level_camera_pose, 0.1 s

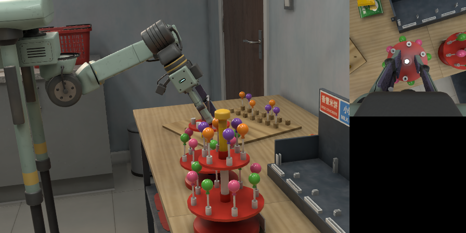R 69 346 1187, 49 87 -7, -13 0 -99, 32. Base. Camera 544, -2 28 96, 100 6 0
R517587547549587493487500401032 B500500500

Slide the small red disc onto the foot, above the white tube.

R515582547549587493487500401032
